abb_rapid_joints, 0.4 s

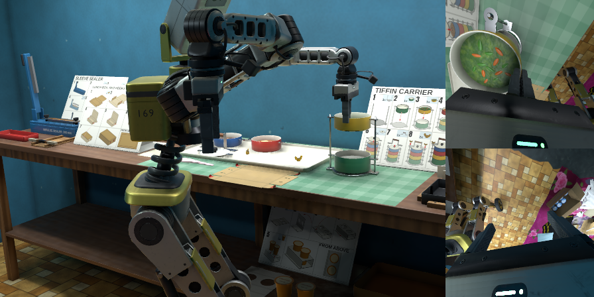R joints 118 12 69 104 60 96 58, 160 -553 1116, 0 0 -100, 0 -100 0, 110. L joints 103 47 -102 78 -81 90 4, 520 298 979, 0 0 -100, -44 -90 0, 4. Torso joints 389. Base. Camera 279 -1590 1349, -9 97 -23, 100 8 -5
T_ROB_R: MoveAbsJ [118.5,12.2,69.3,103.5,59.6,95.8,57.6], vmax, fine, tool0;
T_ROB_R: g_MoveTo 110.0;
T_ROB_L: MoveAbsJ [103.1,47.1,-102.1,78.4,-80.7,89.6,4.2], vmax, fine, tool0;
T_ROB_L: g_MoveTo 3.5;
Set_torso [389.0];
Set_base [0.0,0.0,0.0];

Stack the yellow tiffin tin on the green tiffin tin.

T_ROB_R: MoveAbsJ [118.5,12.2,69.4,103.6,59.6,95.7,57.5], vmax, fine, tool0;
T_ROB_L: MoveAbsJ [101.9,47.1,-104.5,79.1,-81.1,86.2,4.6], vmax, fine, tool0;
T_ROB_L: g_MoveTo 0.0;
